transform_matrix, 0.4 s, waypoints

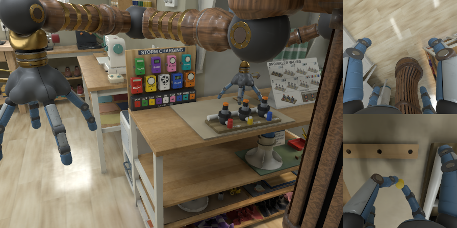R 602 -525 64, 0 0 -100, -43 90 0, 20, tips 0 -19 179, 129 0 169, 0 20 178, -130 0 169. L 376 624 327, -1 0 -100, 100 -1 -1, 195, tips 0 110 179, 110 0 179, 0 -110 179, -110 0 179. Camera -231 768 639, 68 -60 -41, -66 -75 0
right matrix: -0.901 -0.433 0.000 0.602 -0.433 0.901 -0.001 -0.525 0.000 -0.001 -1.000 0.064; gripper: 0.020; thumb: 0.000 -0.019 0.179; index: 0.129 0.000 0.169; middle: 0.000 0.020 0.178; ring: -0.130 0.000 0.169
left matrix: 0.013 1.000 -0.005 0.376 1.000 -0.013 0.001 0.624 0.001 -0.005 -1.000 0.327; gripper: 0.195; thumb: 0.000 0.110 0.179; index: 0.110 0.000 0.179; middle: 0.000 -0.110 0.179; ring: -0.110 0.000 0.179

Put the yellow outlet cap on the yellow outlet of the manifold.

right matrix: -0.960 -0.279 0.003 0.586 -0.279 0.960 -0.002 -0.493 -0.002 -0.003 -1.000 0.143; gripper: 0.005; thumb: 0.000 -0.011 0.175; index: 0.116 0.000 0.176; middle: 0.000 0.009 0.173; ring: -0.118 0.000 0.176
left matrix: 0.013 1.000 -0.005 0.376 1.000 -0.013 0.000 0.624 0.000 -0.005 -1.000 0.327
